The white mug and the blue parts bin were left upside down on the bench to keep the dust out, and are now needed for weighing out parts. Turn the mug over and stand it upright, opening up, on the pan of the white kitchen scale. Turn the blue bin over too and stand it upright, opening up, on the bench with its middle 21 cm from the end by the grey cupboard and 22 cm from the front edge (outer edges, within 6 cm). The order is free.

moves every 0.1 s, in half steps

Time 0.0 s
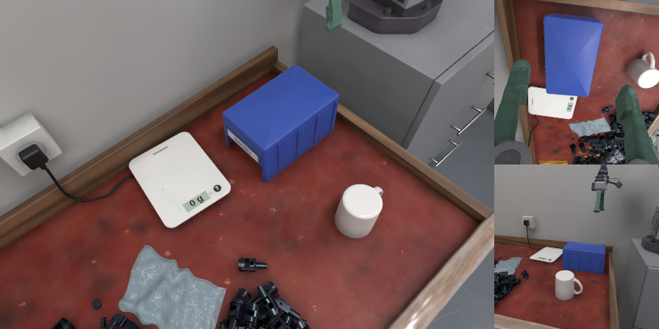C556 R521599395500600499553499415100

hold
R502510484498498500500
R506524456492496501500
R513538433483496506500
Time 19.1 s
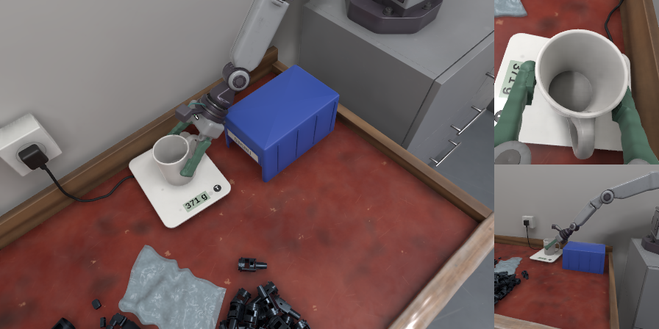C556 R448662362435564459448502585095

hold
R500496500
R504472502504498496500
R509448509511496493500
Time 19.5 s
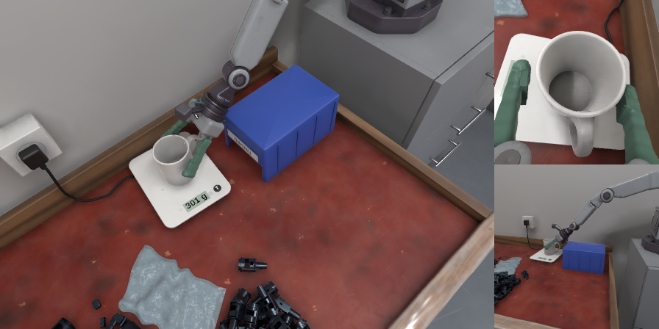C556 R448660362436566459447501585100

R515436515519488490500
R520438520525480488500
R522446522525474488500
R524456522525472490500
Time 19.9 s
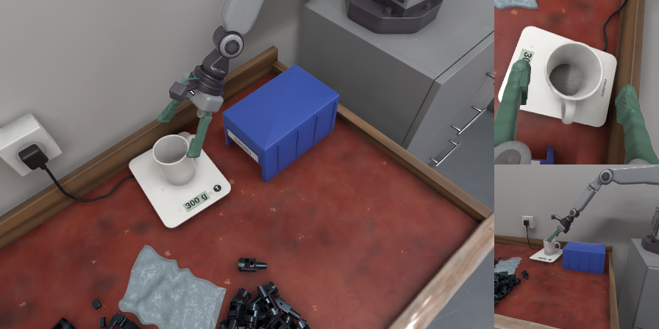C556 R452647365447576463436493577100

R520468520521476492500
R516476518517480494500
R516480520515480493500
R520478524517476494500
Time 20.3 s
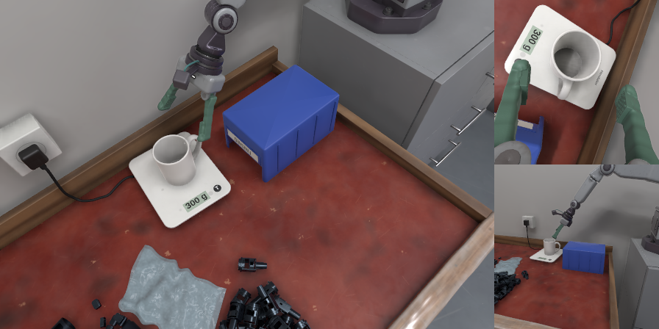C556 R456641369457584466424487563100

R525476529517472492500
R529478531519470490500
R531482533519468488500
R533486537519468488500
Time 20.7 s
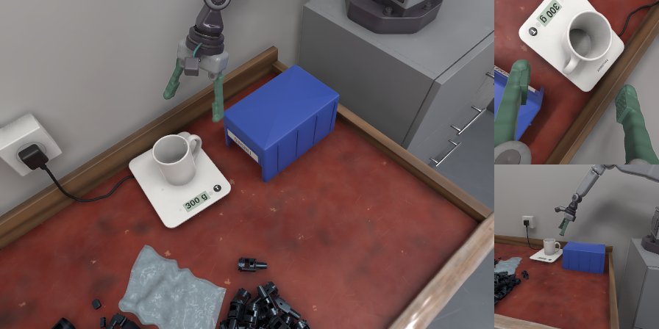C556 R462636376471591470411485543100

R535490538517468488500
R535492538517468488500
R533494537515468485500
R535498538514466485500
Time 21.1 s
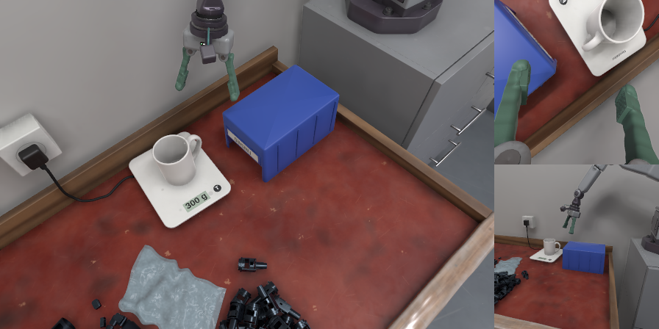C556 R470634384486596476402491518100

R535500538512466485500
R534502540512468483500
R534504540512468483500
R535506538510466483500
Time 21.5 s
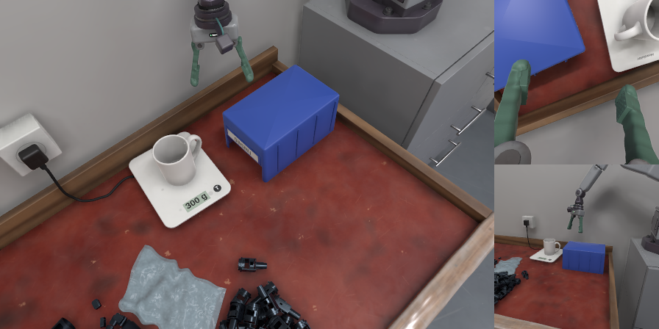C556 R477634392503598483400502493100

R536508538508468481500
R535508538508468481500
R535510538506468480500
R533510535504468478500
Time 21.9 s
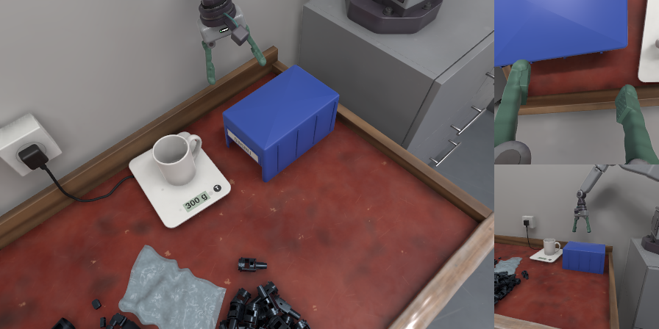C556 R485636400520597490406516469100

R533512533502468478500
R533512533502468478500
R533512531500470478500
R531514531500472478500
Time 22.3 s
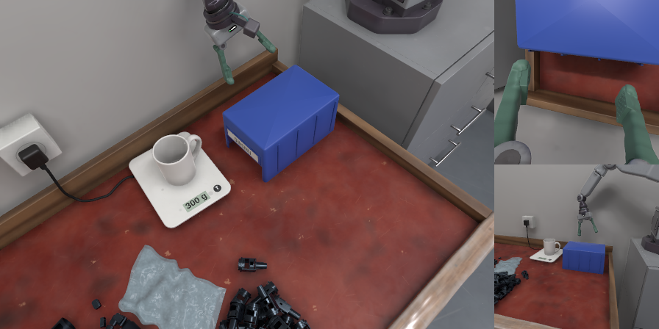C556 R492639407537593498420531448100

R531514531502480480500
R530514527502490484500
R520510518501496490500
hold
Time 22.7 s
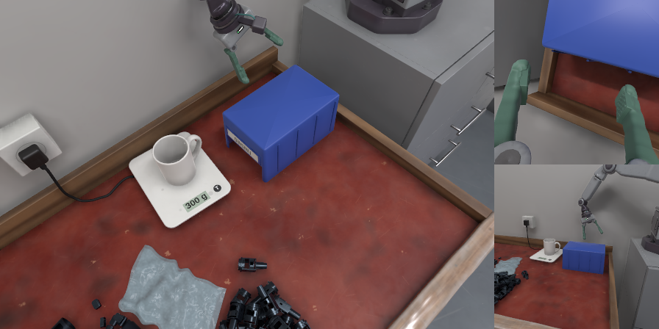C556 R498641412548588502430540440100

hold
hold
R500530498
R500564498
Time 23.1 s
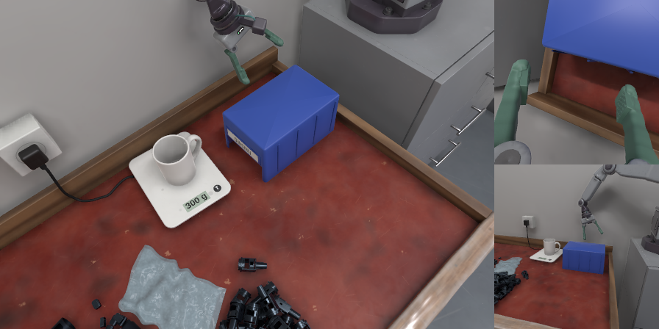C556 R498644412548588503430540441100

R500590500
R500600498
R507580491
R518550480
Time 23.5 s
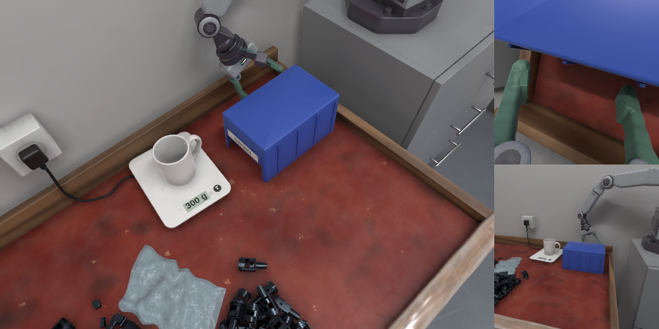C556 R499663412549587503431541441100

R531522473500508502500
R543506470500516500500
R555500467500524500500
R562500466500530500500
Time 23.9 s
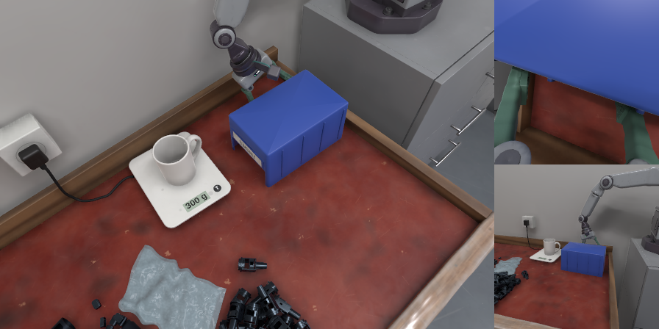C556 R508666405548588498424541448100

R560498466500534500500
R556498465498534500500
R552498465498534500500
R550500463500532500500
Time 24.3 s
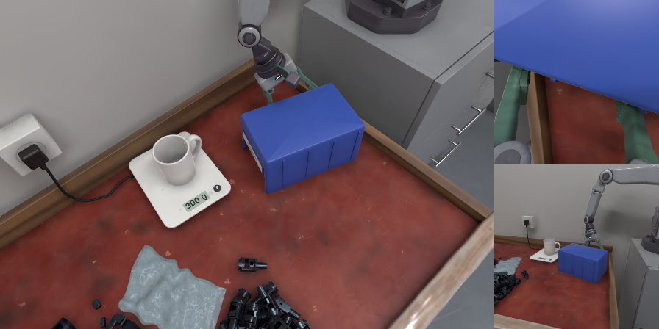C556 R520665398546588486414540469100

R548500459500534500500
R546500456498534500500
R543500454498534498500
R541500452500534498500
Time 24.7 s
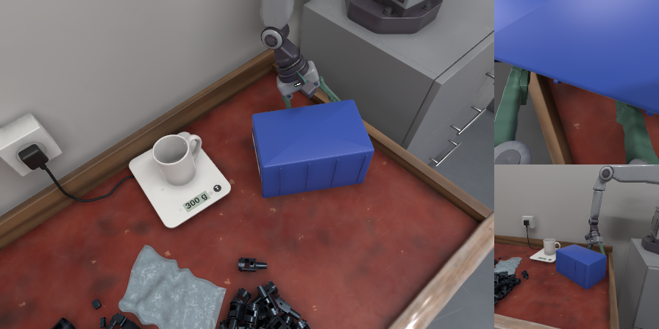C556 R530666389541588475409540491100

R537498447502534500500
R536498445502534500500
R534498443502534498500
R530500441504534498500
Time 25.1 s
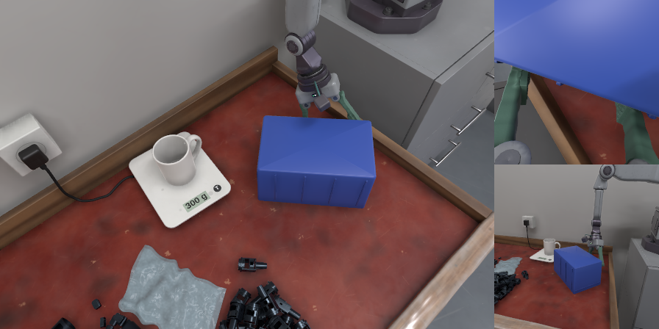C556 R538665378534588468410540515100

R526498436504534498500
R522498436506534499500
R516498435506534497500
R512500435506534497500
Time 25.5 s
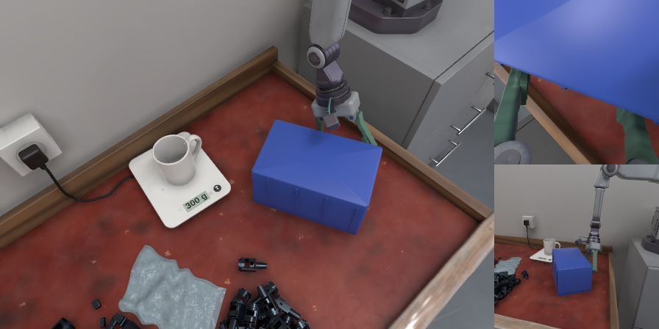C556 R543665364527589464417541539100

R509500433506534497500
R507500432504534496500
R500500434504534496500
R496500435504532496500
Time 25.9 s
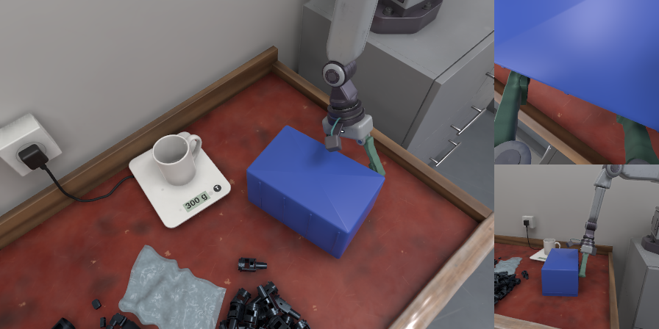C556 R544665350520590462431541560100

R492498437504532496500
R488498443504532498500
R485498446502530498500
R485500452500528498500
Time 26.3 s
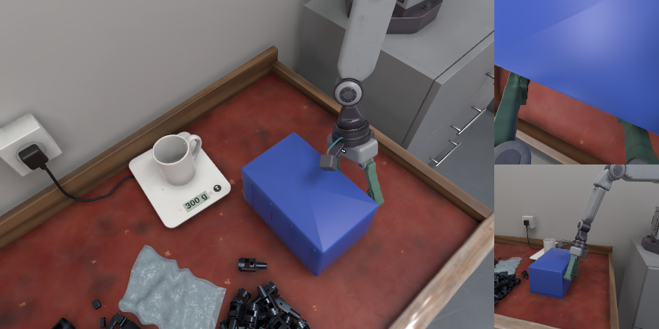C556 R542665337513591460447540574100

R486502462500522498500
R489500473500516500500
R493500485500510500500
R497500494
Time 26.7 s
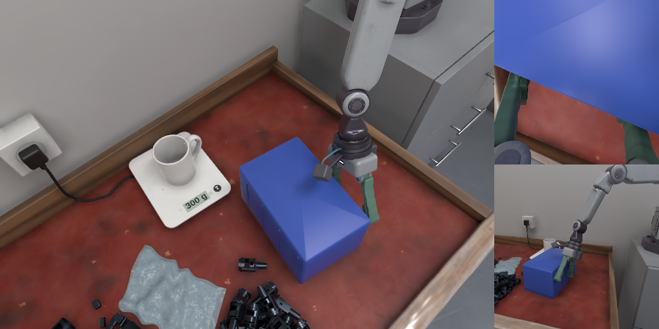C556 R540665331508591459456540580100

hold
hold
R507480507
R513460513498498500500
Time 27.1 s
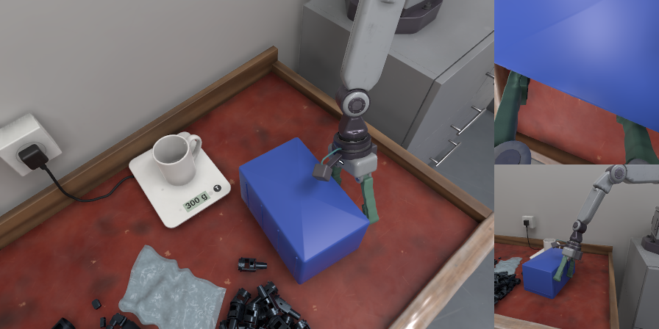C556 R540663331508591459457541580100

R512456517496492504500
R508462519493490505500
R506466519491486505500
R500470518489484507500
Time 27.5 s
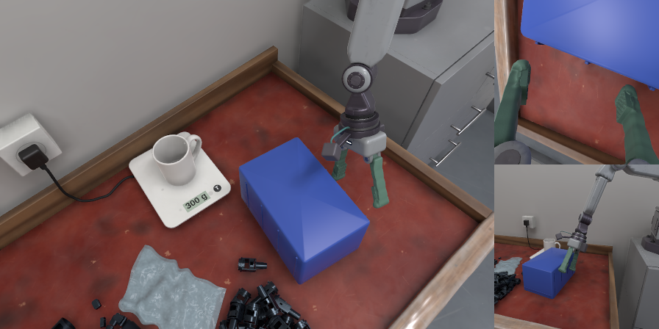C556 R542655335508589455450542575100

R496470522487480511500
R491468527487478513460
R485466535485474513500
R480468540483472514500
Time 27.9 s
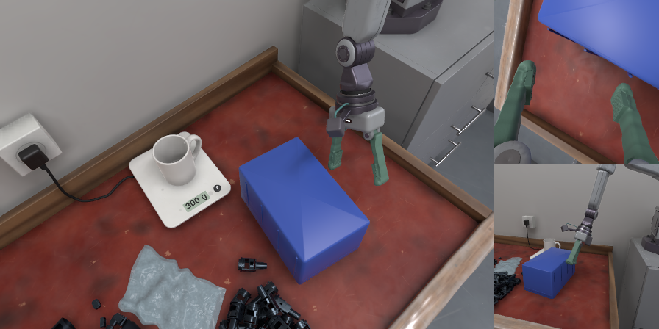C556 R540648341509585448435544562081

R476472542481470514500
R472476543481470514500
R469482545482470516500
R465488547482470516500
